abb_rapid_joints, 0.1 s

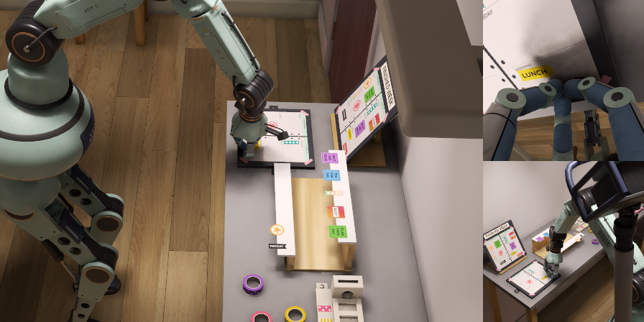R joints 12 42 99 24 38 113, 482 -51 27, -1 24 -97, -82 -56 -12, 1, tips 0 -8 147, 8 5 145, -8 4 147. Torso joints 283. Base. Camera 421 -1556 1467, 2 71 -70, 100 0 4
MoveAbsJ [12.1,41.9,99.3,24.4,37.9,112.9], vmax, fine, tool0;
g_MoveTo 1.0;
Set_thumb [0.0,-7.7,146.8];
Set_index [7.8,4.7,145.1];
Set_middle [-7.9,3.6,146.6];
Set_torso [283.2];
Set_base [0.0,0.0,0.0];

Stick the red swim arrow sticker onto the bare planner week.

MoveAbsJ [12.6,42.9,98.6,25.9,39.0,110.0], vmax, fine, tool0;
g_MoveTo 5.4;
Set_thumb [0.0,-9.0,146.8];
Set_index [10.4,6.1,146.5];
Set_middle [-8.8,5.0,146.6];
Set_base [0.0,0.1,0.0];
